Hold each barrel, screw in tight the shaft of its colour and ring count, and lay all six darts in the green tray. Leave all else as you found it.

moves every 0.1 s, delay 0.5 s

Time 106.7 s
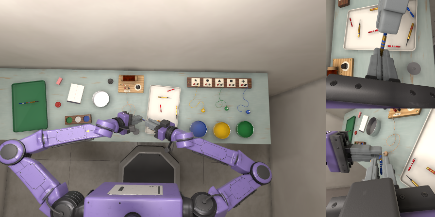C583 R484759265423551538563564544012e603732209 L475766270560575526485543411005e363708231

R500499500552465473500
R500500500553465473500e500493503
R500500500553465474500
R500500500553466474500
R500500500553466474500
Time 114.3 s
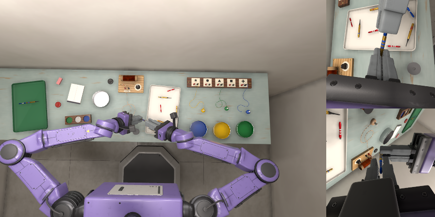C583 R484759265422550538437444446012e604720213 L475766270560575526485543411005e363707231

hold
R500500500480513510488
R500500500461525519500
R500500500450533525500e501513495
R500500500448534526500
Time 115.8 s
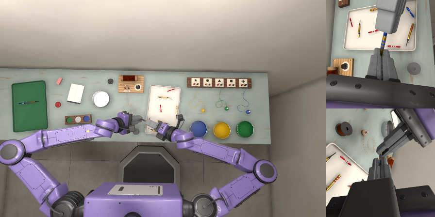C583 R484759265422550538457414527004e604723212 L475766270561575526485543411005e363707231

R500499500448535526500e500509496
R500500500447534526500
R500500500447534527500
R501500500448535527500e498509495
R501499500448535526500
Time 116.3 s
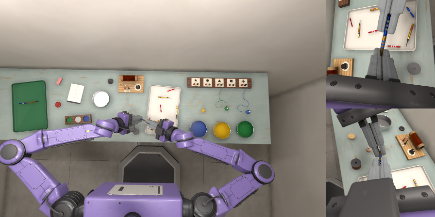C583 R484759265422551538529476593004e603728211 L475766270561575526485543411005e363708231

R500500500448535526500
R500500500447534526500e498510496
R500500500447535527500
R501500500447535527500
R501499500448535526500e498509495
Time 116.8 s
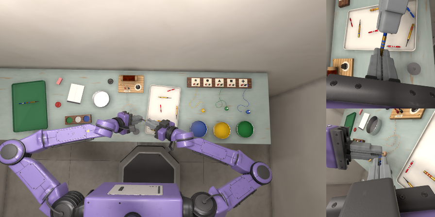C583 R484759265422551537563564544004e603731209 L475766270561575526485543411005e363708231

R501499500448534526500
R500499500451532525500
R500500500467522517500
R500500500485511507500
hold
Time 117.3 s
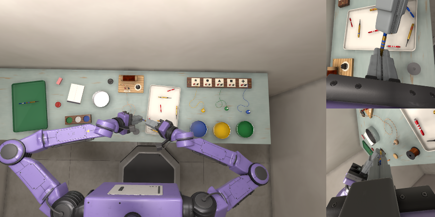C583 R484759265422551537525580445004e602736207 L475766270560575526485543411005e363708231

hold
R501500500500500500500
R501500500509494496510e500500499
R501500500526483487508
R501500499541473480500
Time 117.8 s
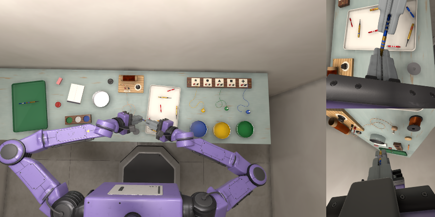C583 R484759265422551538481538410004e601739206 L475766270560575526485543411005e363708231

R500499499547469476500e503491503
R500500500548468476500
R500500500548468476500
R500500500548469476500
R500500500548469476500e501494504
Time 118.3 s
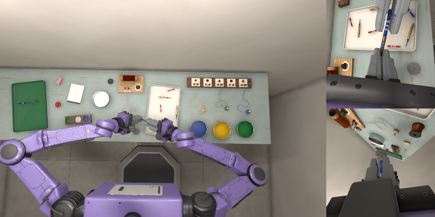C583 R484759265422550537497557418012e601739206 L475766270560575526485543411005e363708231

R500500500548469476500
R500500500548468476500
R500499500548468475500
R500500500548469475500e501493503
R500500500548469476500
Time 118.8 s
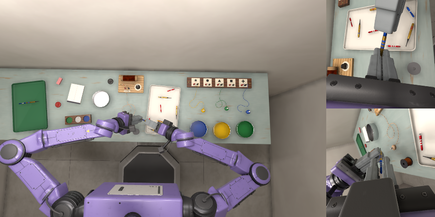C583 R484759265422550538552585494012e602734208 L475766270560575526485543411005e363707231

R500500500548468476500
R500500500548468476500e501493503
R500500500548469476500
R500500500548469476500
R500499500548469476500
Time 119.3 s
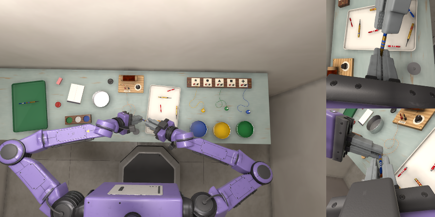C583 R484759265423551538560539570012e603730209 L475766270560575526485543411005e363708231

R500499500548469476500e501493502
R500500500548469476500
R500500499538475480500
R500500500522485489500
hold
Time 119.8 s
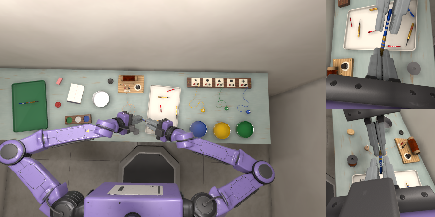C583 R484759265422550538507447585012e603727211 L475766270560575526485543411005e363708231

R500500500501499499500
hold
hold
R500500500483512509488
R500500500465523518500e501508496
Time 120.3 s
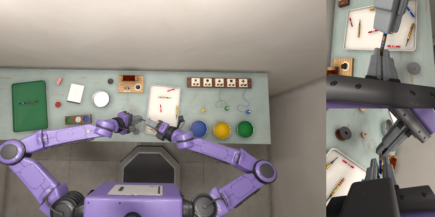C583 R484759265422550538462415536012e604724212 L475766270560575526485543411005e363707231

R500500500454530523500
R500500500453531524500
R500500500453531523500
R500500500453531524500e499509496
R500500500452531524500
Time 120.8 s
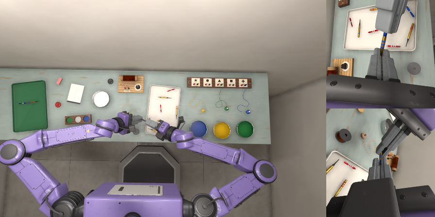C583 R484759265423551538471418549004e604724212 L475766270560575526485543411005e363707231

R500500500452531524500
R500500500453531524500
R500500500453531524500e499509496
R500500500453531524500
R500500500452531524500
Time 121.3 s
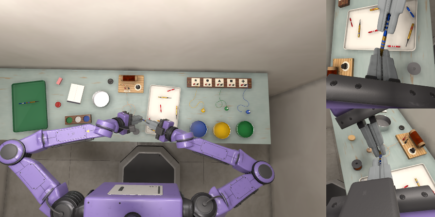C583 R484759265423551538531479593004e603728210 L475766270560575526485543411005e363707231

R500499500453531524500e498509496
R500500500453531523500
R500500500453531524500
R500500500452531524500
R500500500452531524500e497510495
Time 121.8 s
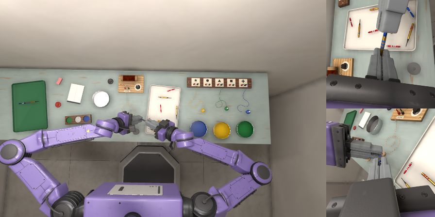C583 R484759265422551537563560550004e603732209 L475766270560575526485543411005e363708231

R500500500452531524500
R500500500453532524500
R500500500456530522500
R500499500470520515500
R500499500486509507500
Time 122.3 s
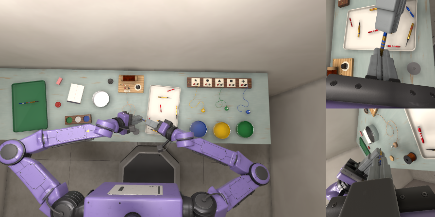C583 R484759265422551537536584460004e602735207 L475766270560575526485543411005e363708231

hold
hold
hold
R500500500500500500512
hold
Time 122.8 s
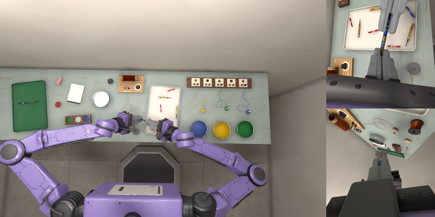C583 R484759265422550537485543411004e601739206 L475766270560575526485543411005e363707231

hold
hold
L498501501
R501499499 L493504503
R502498498 L486507506500499500500
R503498498 L479509509499499501500
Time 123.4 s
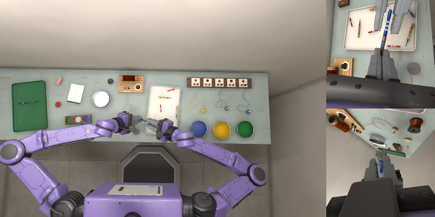C583 R484759265422551537484542411016e601739206 L475766270560575526485543411005e363707231

R503499499502498497512 L469506509496497504500
R504500499504495492500e499499504 L458498508493495508500
R505503502508489483500 L447492507491494510500
R506507506512482473500 L440491506491494510500
R508512513515475465500 L435493506492495509500e480499465
R510515518514471463500 L433495506493496508500
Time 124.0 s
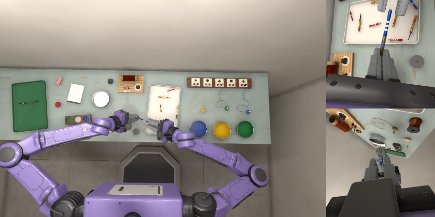C583 R485758265422551537485542411016e602738205 L469768272560576526485542411005e361708229

R513518522512468463500e475495541 L433497506494496507500
R515519524509466465500e472494540 L434498506494496507500
R516521524506463466500e470494538 L434500506495496507500
R516522524503462468500e468491537 L434501506495496507500
R515523522500460469500e466492534 L433501507496496506500
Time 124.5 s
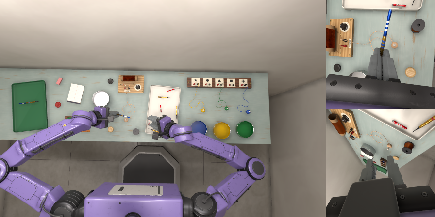C583 R487761267434568531519555419028e598736214 L446766275547585522489530405005e352705215

R514524519497460471500e465492531 L433501506496496506500
R511522514496464476500e468495524 L433502506496496506500
R508518509496473482500e475496517 L434502506496496506500
R505512505497483489500e484500509 L434503506496497507500
R503506502e493500504 L434504506496496507500
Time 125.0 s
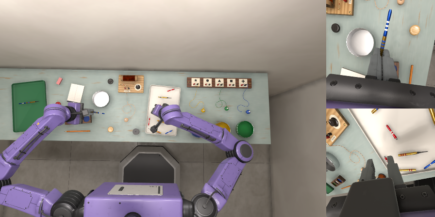C583 R495772279471595512588531464028e585734232 L412765278536592516493520402005e346707200

L433504506496496507500
L433505506496496507500
L433506507496496507500
L434508507496496507500
L434509506496495508500
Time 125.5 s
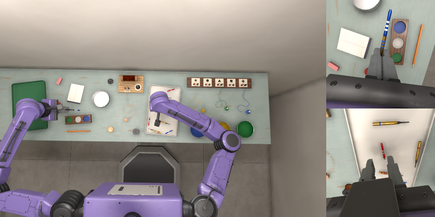C583 R499780284499600500600501508028e572731242 L380766280527595512497513401005e345708192

L434511506496495509500
L434514505496494510500
L436518506496493511500
L445521505496494511500
L460521504497495509500
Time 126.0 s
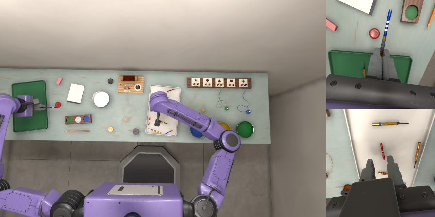C583 R499780284500600500600500508028e571731242 L349769283517598507503507400005e345708195

L476516502499497506500
L489508501
L496502500500500502500
L500500500
hold
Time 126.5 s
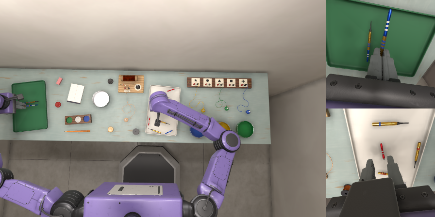C583 R499780284500600500600500508028e571731242 L322776284504600501511501401005e348707206

R500501500500500500486 L501501501
R501504500e500500500 L500508501e501506502
R502509500e500505498 L500516500
R504516501500499499500e500509496 L500524500
R504522501e499512495 L501526501
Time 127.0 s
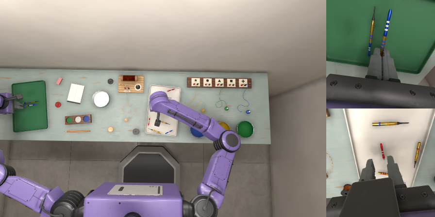C583 R499780284500600500600500508028e571731242 L316781285499600500514500401005e349707210

R503522501e499512495 L501521500
R501520500 L501512500
R500513500
R500508500 L500501500
R500503500
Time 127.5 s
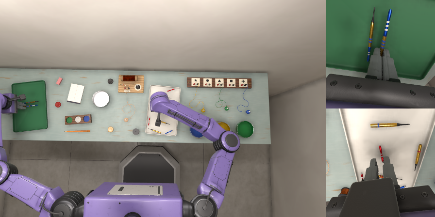C583 R500785284500600500600500509014e571733242 L316787285499600500514500401005e350710211

hold
hold
R500500500500500500486 L500500500500500500510
L500500500500500500507
hold
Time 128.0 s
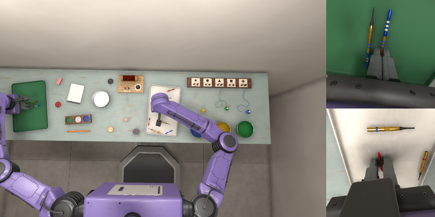C583 R500792285501600500600499509014e571737240 L316792285499600500514500401005e351711212

hold
R501499500 L500499500500500500515
R501492500500499500500 L500492500
R501484500500495500500 L500482500
R500477499498483501500e500492504 L500469500
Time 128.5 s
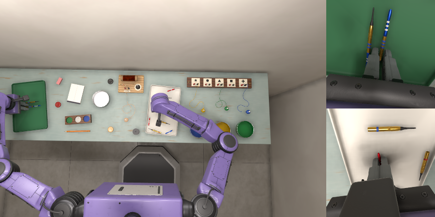C583 R500792285500600500600500509005e571737240 L316792285499600500514500401012e351711212

R501475499496470501500e498494504 L500460499
R501475499495458501500e496494505 L501455500
R501477499494451502500e495494505 L500455500
R501477499493448503500e494495505 L500462500
R501477499493448504500e493496505 L500472500
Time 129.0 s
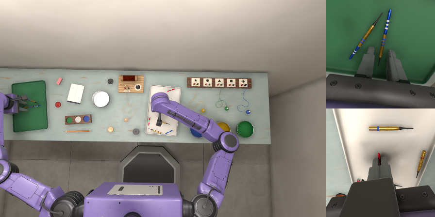C583 R500788285500600500599500514005e571735240 L316788285499600500513500401027e350710212

R502475499494448505500e494495505 L500485500
R501474499494447507500e493494506
R501473499494447508500e495487507
R502473499494448508500e497479508
R502472499494448509500e498472509
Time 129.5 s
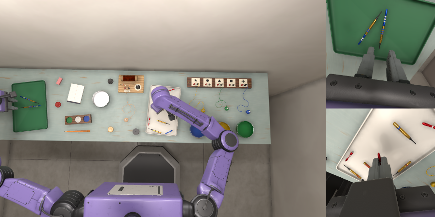C583 R501776284500600491565507576005e570733242 L316768285499600500514501401027e349706208

R502473499493448511500e499470508
R502473499493448512500e500470506
R502473499493449513500e499470505
R502474499494449514500e497471505
R502475499494450515500e498472503
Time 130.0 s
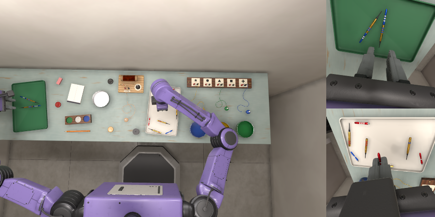C583 R501764284501598481483519597005e567728245 L316765285499600500514500401027e349705208

R502477499494450516500e497473502 Le500500500
R502479499493450517500e496476501
R501481499493450518500e496477500
R501483499494451519500e493479502
R501485499494451521500e494480501
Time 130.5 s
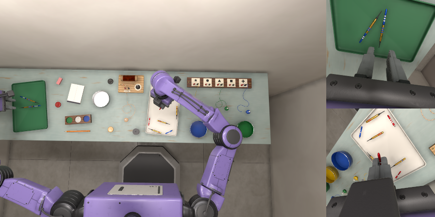C583 R502751283501596471414516548005e567714248 L316766285499600500514500401027e349705208

R501489499494453521500e495484500
R501492499494460518500e494485500
R501495499496470514500e495491501
R501497500498483508500e497496501
R500499500
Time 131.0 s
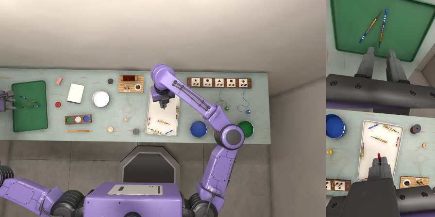C583 R503742283502592462406489469005e565702249 L316766285499600500514500401027e349705208

hold
R500500500500500500500
hold
L502501500500500499500
L508503501501502497500
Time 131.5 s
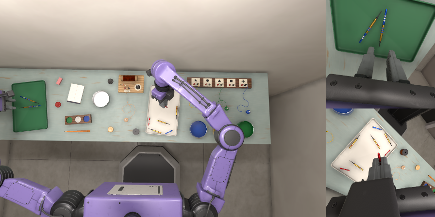C583 R503739283502590456437467430005e563697249 L316766285499600500514500401027e349705208

L518508503503507493500
L532513505506512488500
L547517506508517482500
L562518506512521477500
L574515504516523473500
L583509502520524470500
L588500498523522467500
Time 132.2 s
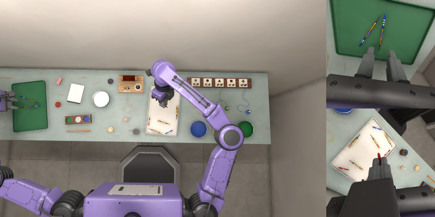C583 R503739283502590456438466429005e562697249 L319767286503600501510501401027e348705207

L590490495526519465500
L586480492528514465500
L579472490530508467500
L568466489529501469500
Re500500499 L556464489526495472500e497498471
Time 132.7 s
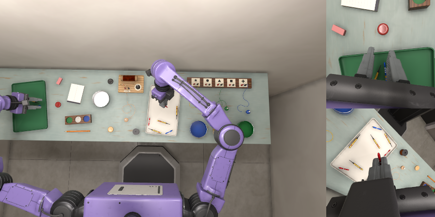C583 R503739283502590456438466429005e562697249 L349774289541590515481524405027e346708200

L544466490522490476500e498495473
Re500501500 L533472490517486481500e499491475
L525478491512484486500e500491475
Re500502500 L519486490507483491500e501489478
L515492489503484494500e502488481
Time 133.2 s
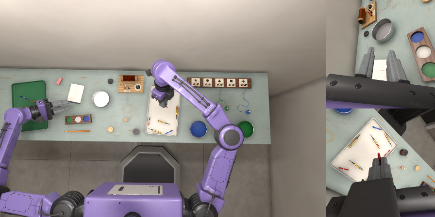C583 R503739283502590456438466429005e562697249 L387765286582546535489572431027e344711188

L512498488500487497500e502489484
L510501489498490499500e502491488
L508503491497492500500e502493492
L506503493497495500500e501494494
L503502495498497501500
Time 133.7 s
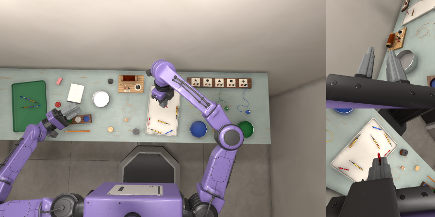C583 R503739283502590456438466429005e562697249 L403753282579510560523586455027e344707176

hold
L501500499500500500500
hold
hold
hold
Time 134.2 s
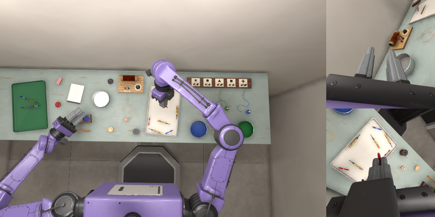C583 R503739283502590456438466429005e562697249 L408753277568510572533584457027e345703171

L500500501
L502501504499500500500
L506503509497499499500
L512506514495499499500
L517509520493498499500
L524511524491499499500
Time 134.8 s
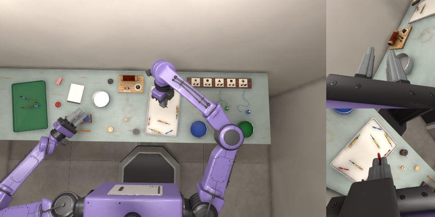C583 R503739283502590456438466429005e563697249 L408753276568511573533584457027e345703170

L531513527489499500500
L538514528487500501500
L546515528485501502500
L553515525483502503500
L560515520481503506500
